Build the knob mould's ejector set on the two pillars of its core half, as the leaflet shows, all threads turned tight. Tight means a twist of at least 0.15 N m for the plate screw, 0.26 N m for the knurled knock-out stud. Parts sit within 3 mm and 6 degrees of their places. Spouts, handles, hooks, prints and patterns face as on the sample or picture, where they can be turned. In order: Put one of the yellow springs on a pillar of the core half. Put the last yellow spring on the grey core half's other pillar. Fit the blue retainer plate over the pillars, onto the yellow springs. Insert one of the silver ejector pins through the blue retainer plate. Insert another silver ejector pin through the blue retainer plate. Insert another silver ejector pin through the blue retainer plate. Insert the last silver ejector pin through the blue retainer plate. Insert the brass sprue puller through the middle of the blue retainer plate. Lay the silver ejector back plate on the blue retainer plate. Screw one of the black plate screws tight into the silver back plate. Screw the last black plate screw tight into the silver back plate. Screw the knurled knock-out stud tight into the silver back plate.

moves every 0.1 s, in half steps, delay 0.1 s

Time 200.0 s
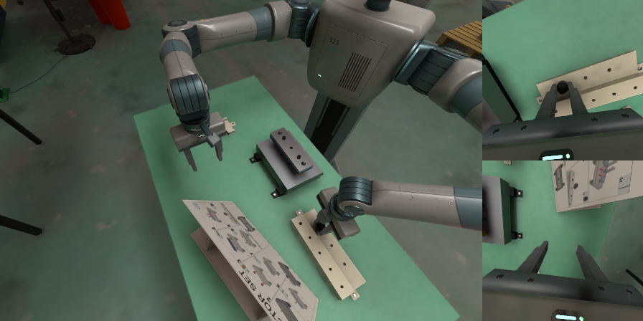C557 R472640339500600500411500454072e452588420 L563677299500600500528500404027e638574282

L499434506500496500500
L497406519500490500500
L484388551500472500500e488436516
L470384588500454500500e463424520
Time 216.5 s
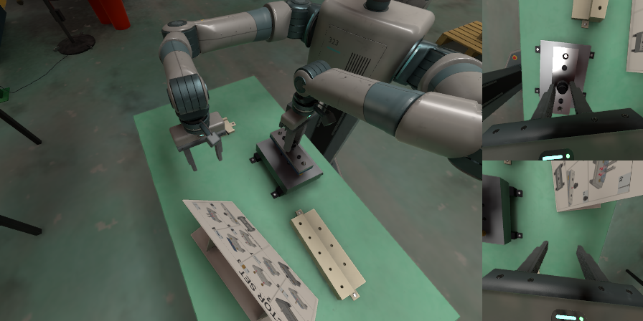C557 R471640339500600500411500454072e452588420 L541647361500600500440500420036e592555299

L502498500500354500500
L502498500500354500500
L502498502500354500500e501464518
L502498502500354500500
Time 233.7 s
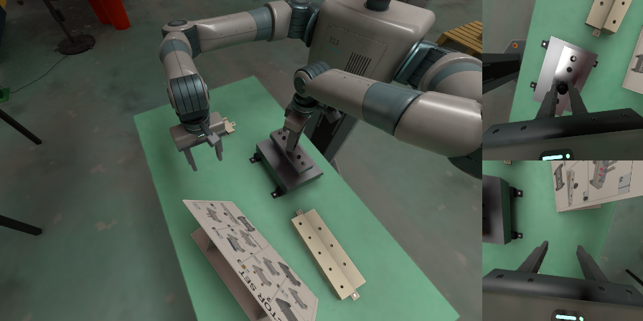C557 R471640339500600500411500454072e452588420 L541648361500600500429500429026e591558297

L498498502502648502500
L498498502500650502500
L498498502500650502500e500536488
L498498502500650502500
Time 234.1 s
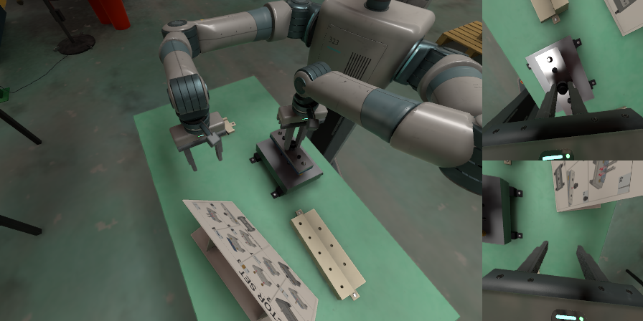C557 R471640339500600500411500454072e452588420 L541648361500600500400500501026e591564296

L498498502500648502500e499530492
L498498502500648502500
L498498502500648502500
L498498502500650502500e501532492
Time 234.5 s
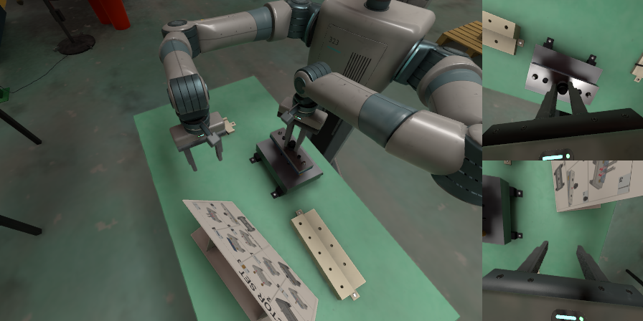C557 R471640339500600500411500454072e452588420 L541648361500600500430500571026e591568294

L498498502500650502500
L498498502500648502500
L498498502500636502500e501524494
L498498502500620502500
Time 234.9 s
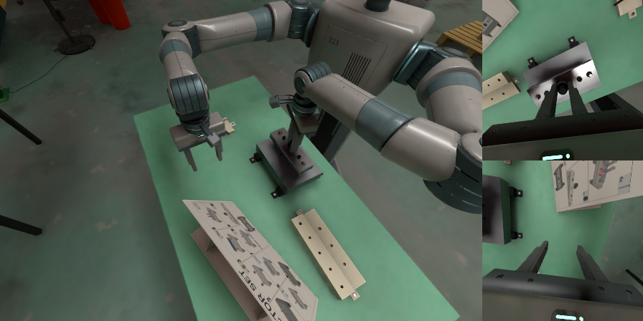C557 R471640339500600500411500454072e452588420 L541648361500600500500500600026e591572294

L498498502500600502500
L498498502502580502500
L498498502502562502500
L498498502500548502500
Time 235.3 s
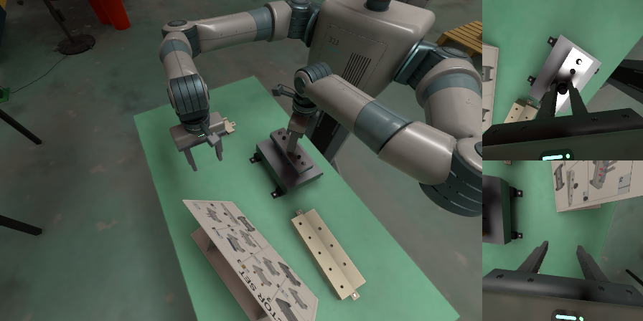C557 R471640339500600500411500454072e452588420 L541648361500600500545500589027e591574293

L498498502500532502500
hold
hold
hold
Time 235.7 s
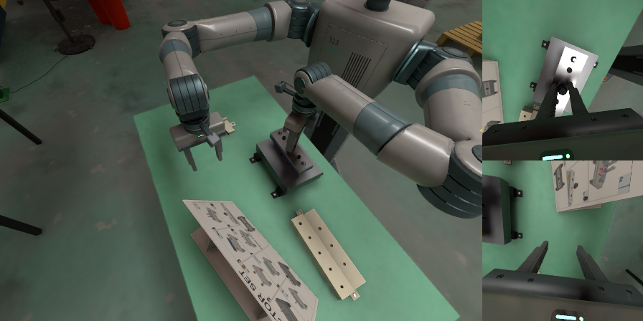C557 R471640339500600500411500454072e452588420 L541648361500600500555500583027e591575293

hold
L500498502500504500510
hold
hold
hold
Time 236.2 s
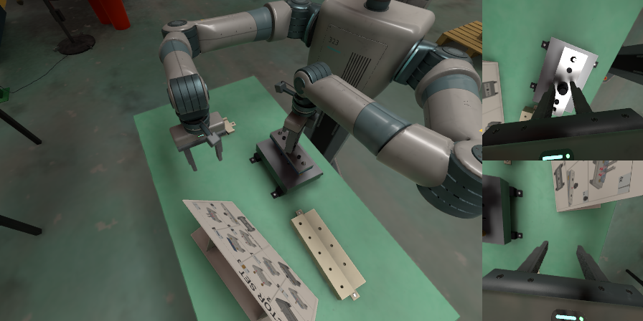C557 R471640339500600500411500454072e452588420 L541648361500600500556500583037e590575293

hold
hold
L502486500
L502472500
L502442500
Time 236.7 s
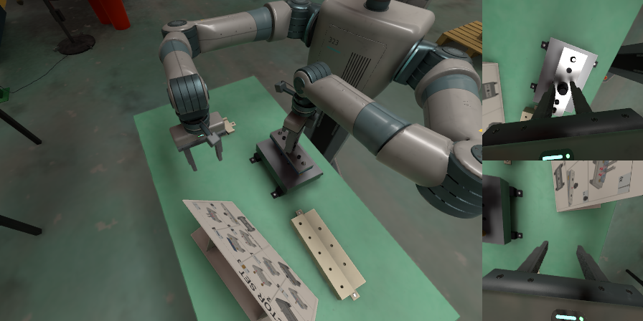C557 R471640339500600500411500454072e452588420 L541648361500600500557500582037e591574293

L504418499500498500500e515446506
L515398483500492500500e538434500
L531394466500482500500e563432491
L549412443500470500500e593450476
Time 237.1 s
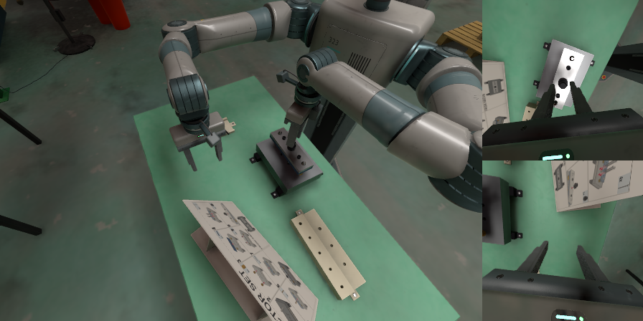C557 R471640339500600500411500454072e452588420 L541636360500600500555500583037e595565293

L564434424500460500540e612468469
L571454415500454500540e622486466
L571464415500454500540e621492470
L563470427500460500537
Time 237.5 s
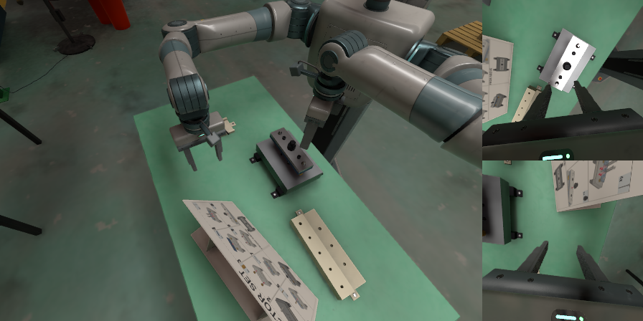C557 R471640339500600500411500454072e452588420 L550625349499600500537500593082e614561288

L555476438500466498500
L539482457500476498500
L528488471500484498500
L516492485
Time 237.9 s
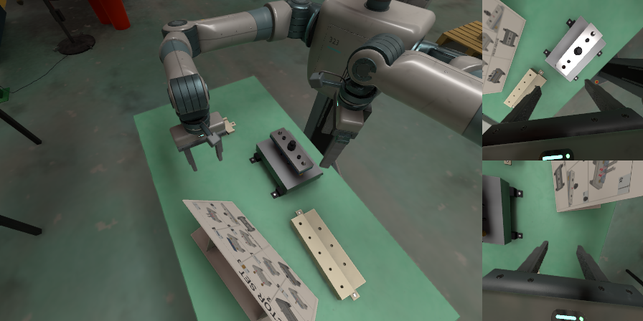C557 R472640339500600500411500454072e452588420 L559622339499600501519499598109e626560286

hold
L502496500498498500500
hold
L500498502
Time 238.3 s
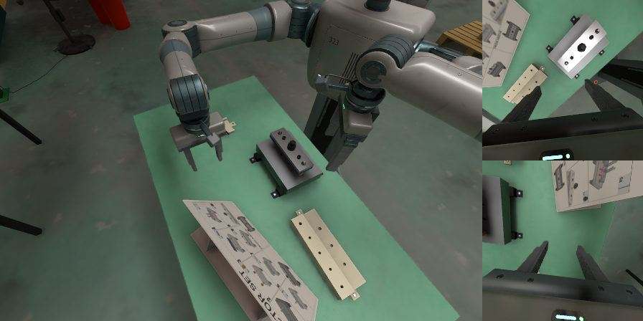C557 R471640339500600500411500454072e452588420 L560621337500600500517500599109e627560286

L502498502500500500500
hold
hold
hold
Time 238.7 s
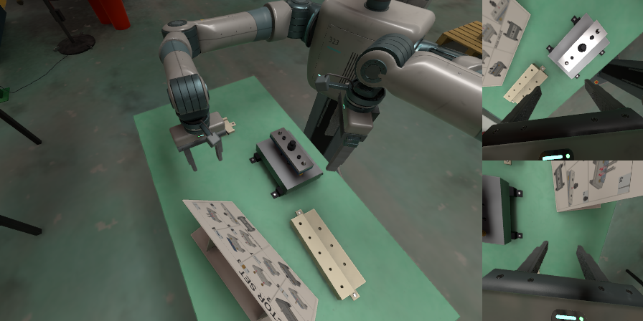C557 R471640339500600500411500454072e452588420 L560621337500600500517500599109e627560286

hold
hold
hold
L500500502
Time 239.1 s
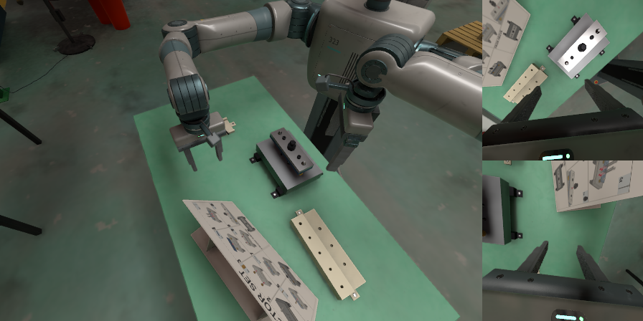C557 R471640339500600500411500454072e452588420 L560621337500600500517500599109e627560286

hold
hold
hold
hold
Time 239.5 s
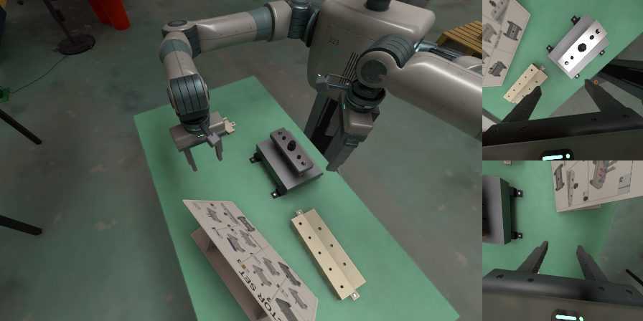C557 R471640339500600500411500454072e452588420 L560621337500600500517500599109e627561286

done
